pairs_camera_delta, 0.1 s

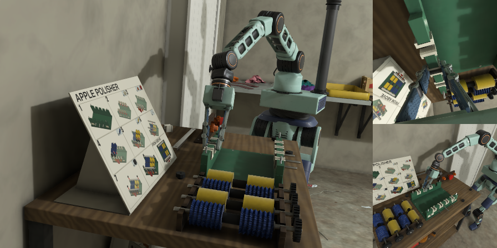R 82 60 1154, -17 96 -22, 97 12 -21, 28. Base. Camera 400, 7 -97 -23

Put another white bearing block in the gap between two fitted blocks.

position x=+0 y=+0 z=+0 grip=+13 | base forward=+0 left=+0 turn_left=+0.0
